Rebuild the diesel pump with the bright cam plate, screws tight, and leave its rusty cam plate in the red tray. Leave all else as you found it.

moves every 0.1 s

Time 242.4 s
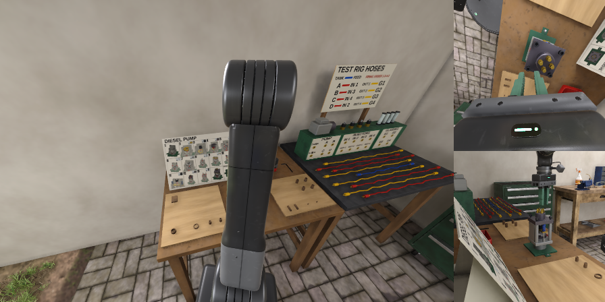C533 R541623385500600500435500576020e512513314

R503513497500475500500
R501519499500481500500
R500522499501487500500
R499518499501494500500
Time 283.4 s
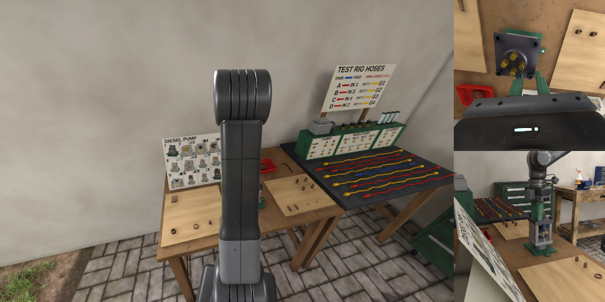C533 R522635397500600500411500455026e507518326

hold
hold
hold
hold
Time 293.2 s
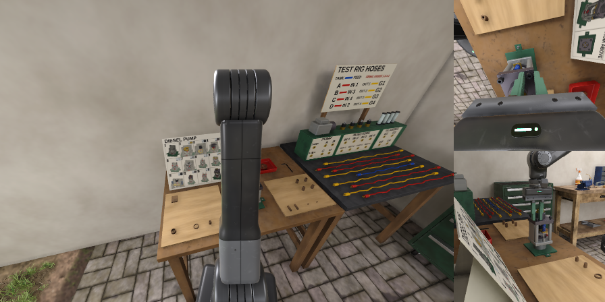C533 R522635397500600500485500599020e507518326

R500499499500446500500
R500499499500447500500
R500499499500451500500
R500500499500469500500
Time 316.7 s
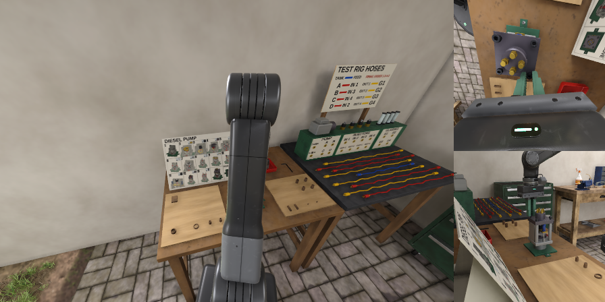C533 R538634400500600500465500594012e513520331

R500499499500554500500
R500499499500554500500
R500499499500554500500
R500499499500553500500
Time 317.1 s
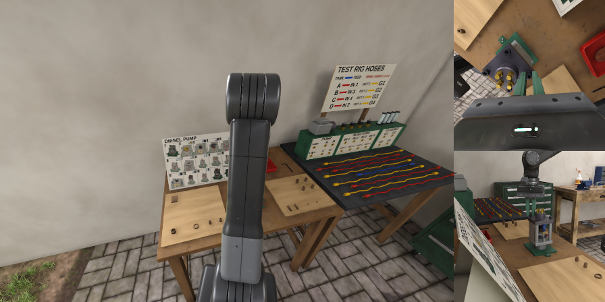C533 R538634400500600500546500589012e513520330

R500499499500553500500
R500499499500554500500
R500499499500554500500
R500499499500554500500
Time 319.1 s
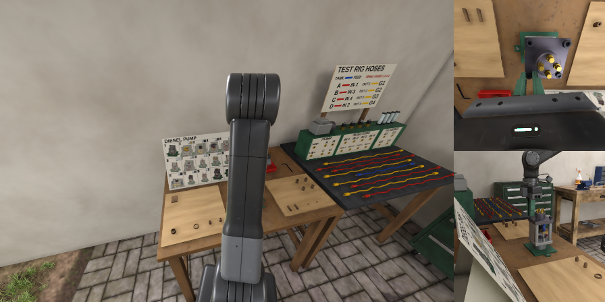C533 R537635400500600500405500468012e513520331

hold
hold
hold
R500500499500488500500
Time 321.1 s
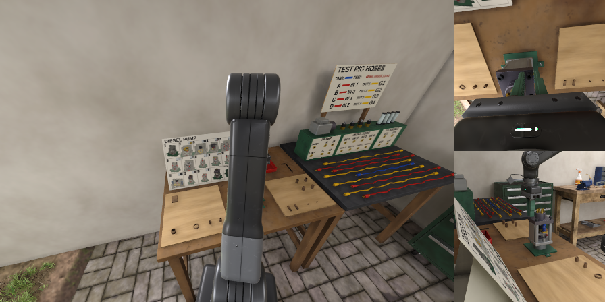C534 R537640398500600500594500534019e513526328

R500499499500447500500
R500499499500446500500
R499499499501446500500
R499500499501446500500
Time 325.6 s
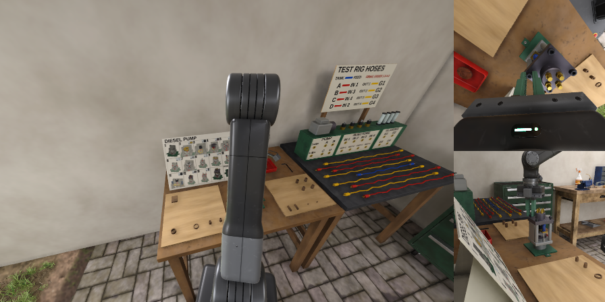C533 R537635400500600500439500420012e513520331

R501500499500554500500
R500500499500542500514
R500500498500520500507
hold
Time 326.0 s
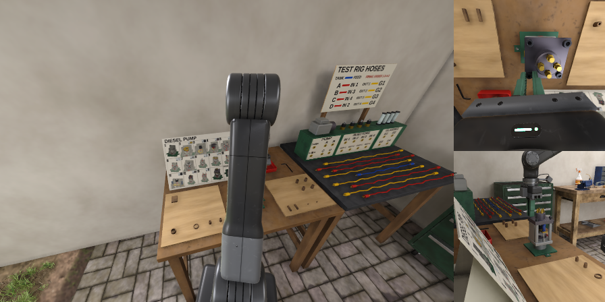C533 R537635400500600500405500468013e513520331

hold
R500499499500487500500
R500499499500465500500
R500499499500451500500
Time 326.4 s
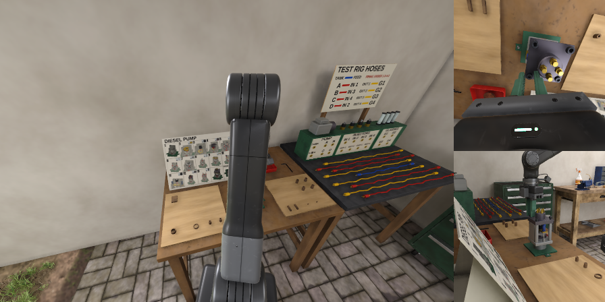C534 R536641397500600500417500445019e513526328

R500499499500447500500
R500500499501446500500
R500500499501446500500
R500499499500446500500
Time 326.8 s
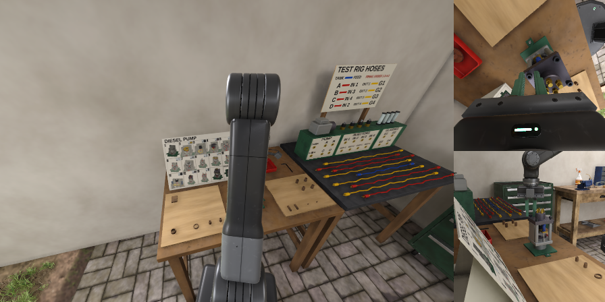C534 R537641397500600500484500401019e513526328

R500499499500446500500
R500499499500446500500
R500499499500446500500
R499499499500446500500
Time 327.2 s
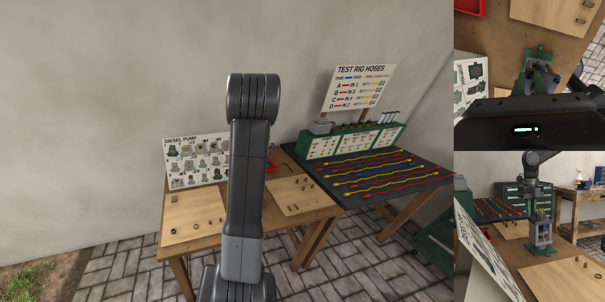C534 R537640398500600500563500422019e513526328

R499500499500447500500
R500500499500447500500
R500499499501446500500
R500499499501446500500
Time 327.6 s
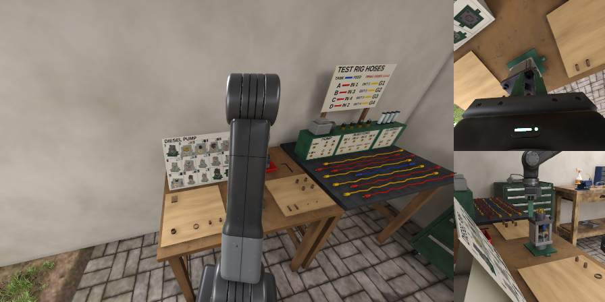C534 R536641398500600500599500483019e513526328

R500499499500446499500
R500500499500446499500
R500500499500446500500
R500499499500447500500
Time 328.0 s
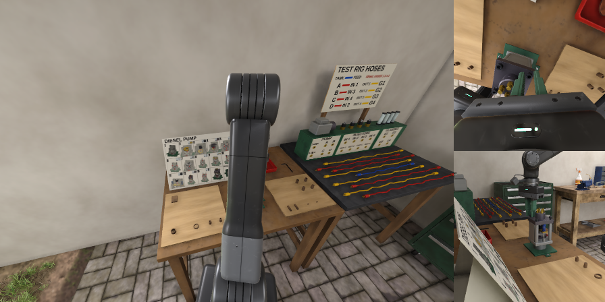C533 R538635400500600500573500569019e513520331

R500499499500447500500
R499499499500446500500
R500499499500446500500
R500499499501446500500
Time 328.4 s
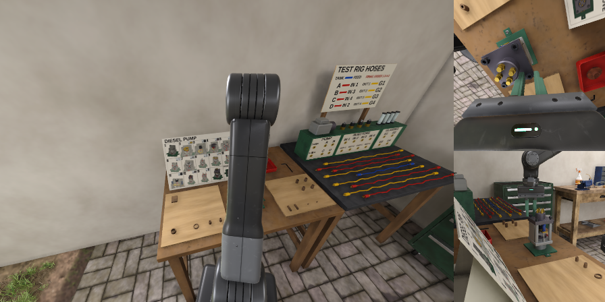C534 R536641398500600500508500600019e513526328

R500500499501446500500
R500500499500446500500
R500499499500447500500
R500499499500459500500
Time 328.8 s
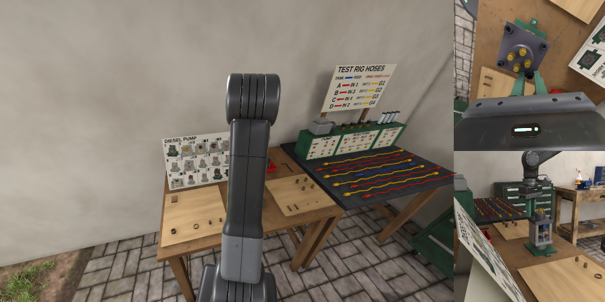C534 R537641398500600500432500573019e513526328

R500499499500481500500
R499499499500495500500
hold
hold
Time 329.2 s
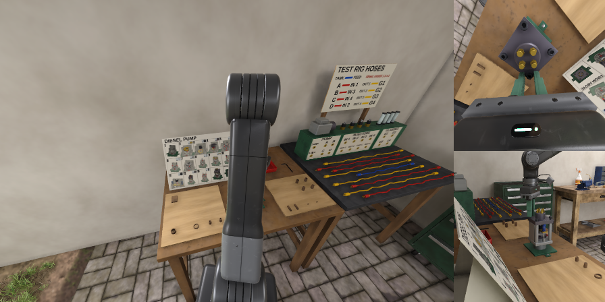C534 R536640398500600500414500551019e513526328

R500500499
hold
hold
R500500499
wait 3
R500499499501500500481
hold
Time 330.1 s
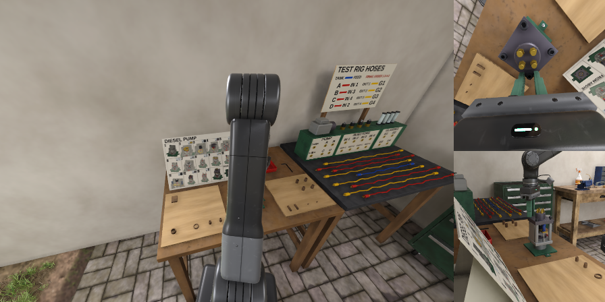C534 R536641398500600500414500552019e513526328

hold
hold
hold
hold
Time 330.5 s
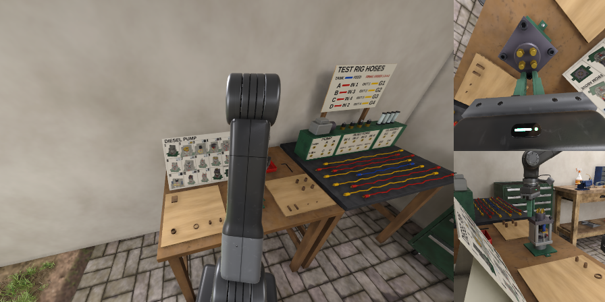C533 R538635400500600500415499552012e513520331

R500500498500513500500
R500500498500535500500
R500500498499549500500
R500500498499553500500
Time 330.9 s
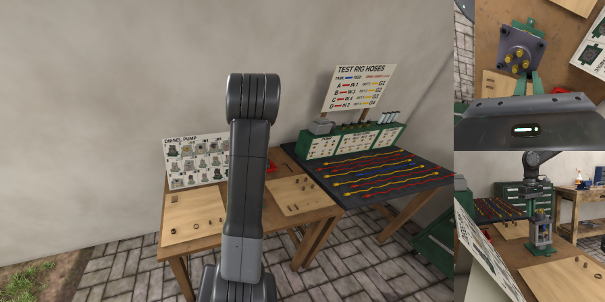C533 R538635400500600500447500585012e513520331

R500500498500554500500
R500500498500554500500
R500500499500553500500
R500500499500553500500
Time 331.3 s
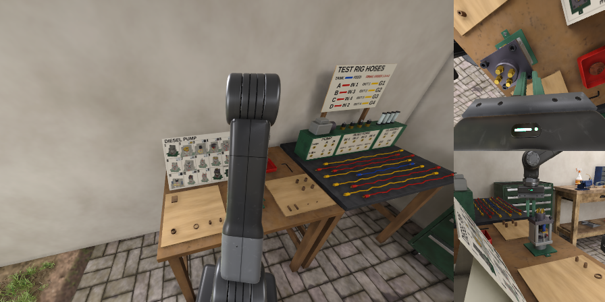C533 R538635400500600501526499597012e513520331

R500500499500554500500
R500500499500554500500
R500500499500554501500
R500500499500554501500
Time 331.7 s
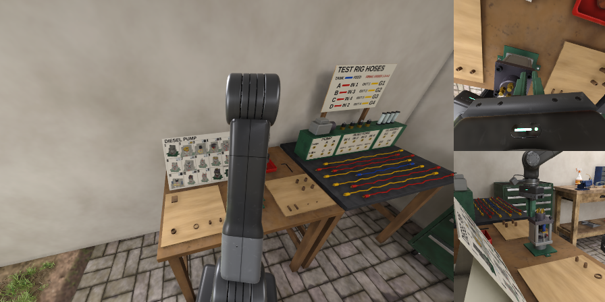C533 R538635400500600500584500555012e513520331

R500500499500554500500
R500500499500554500500
R500500499500554500500
R500500499500553500500
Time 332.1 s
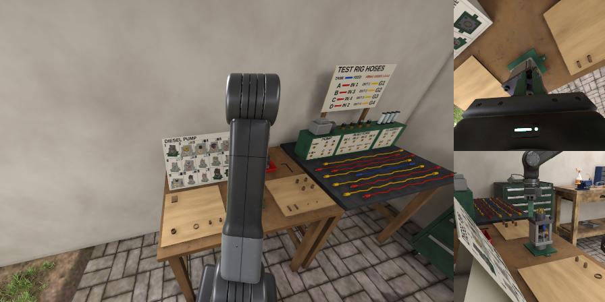C533 R538635400500600500594500465012e513520331

R500500499500553500500
R500500499500554500500
R500500499500554500500
R500500499500554500500
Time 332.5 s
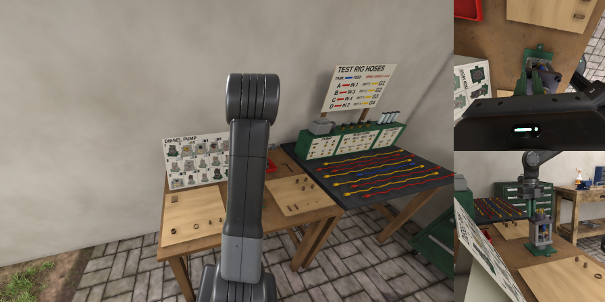C533 R537635400500600500547500412012e513520331

R500500499500554500500
R500500499500554500500
R500500499500554500500
R500500499500554500500
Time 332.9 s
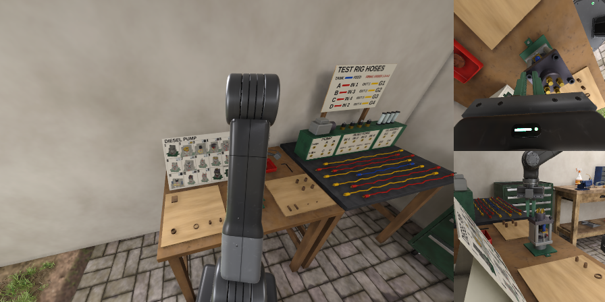C533 R537635400500600500456500410012e513520331

R500500499500553500500
R500500498500553500500
R500500498500542500514
R500500498500520500508
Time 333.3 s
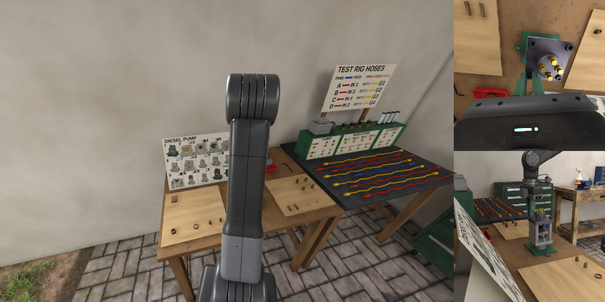C534 R536641398500600500407500463012e513526328

hold
hold
hold
R500499499
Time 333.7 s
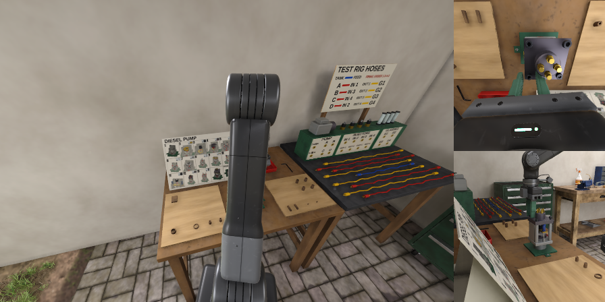C534 R536641397500600500406500467026e513526328

hold
hold
R500499499501500500504
hold
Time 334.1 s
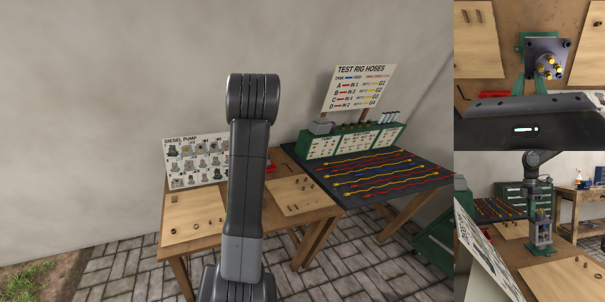C534 R536641397500600500406500467020e513526328

R500499499500488500500
R500499499500465500500
R500500499500451500500
R500500499500447500500
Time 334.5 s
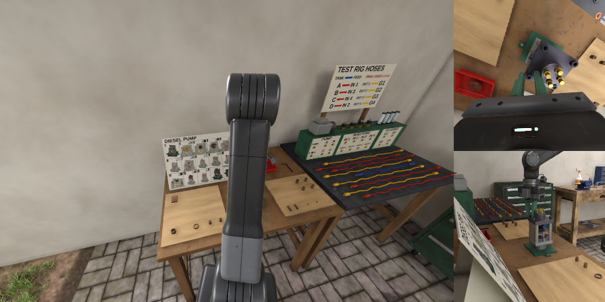C534 R537641397500600500437500422020e513526328

R500499499500446500500
R499499499500446500500
R499499499500446500500
R500499499500446500500
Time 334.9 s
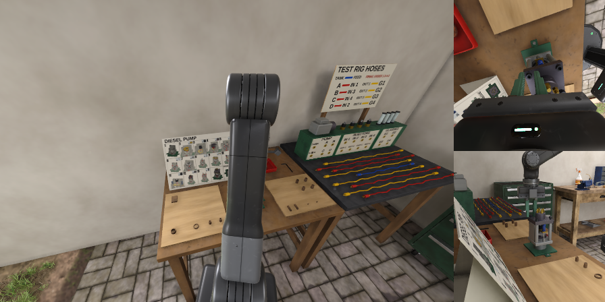C533 R537635400500600500504500400020e513520331

R500499499500446500500
R500500499500446500500
R500500499500447500500
R500499499500447500500
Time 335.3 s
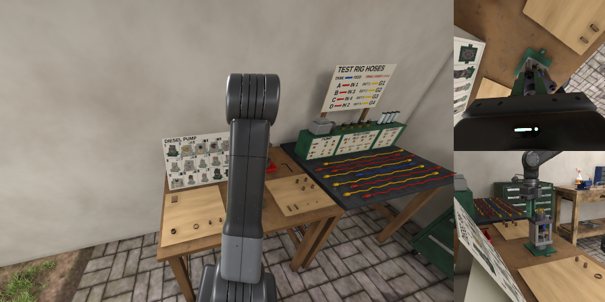C534 R536641397500600500583500444020e513526328

R500499499500446500500
R500499499500446500500
R500500499500446500500
R500500499501446500500
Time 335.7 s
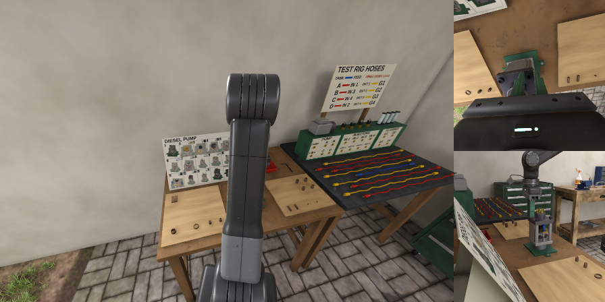C534 R537641397500600500597500524020e513526328

R500499499501446500500
R499499499500447500500
R499499499500447500500
R500499499500446500500
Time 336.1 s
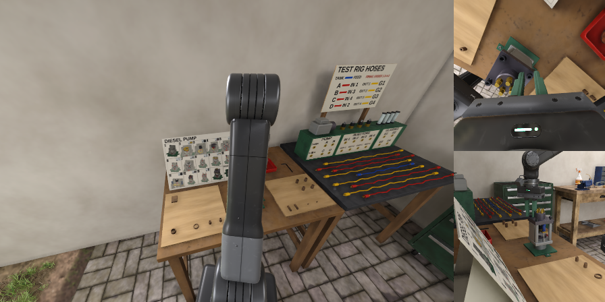C534 R536641397499600500548500588020e513526328

R500499499500446499500
R500500499500446499500
R500500499500446500500
R500499499500446500500
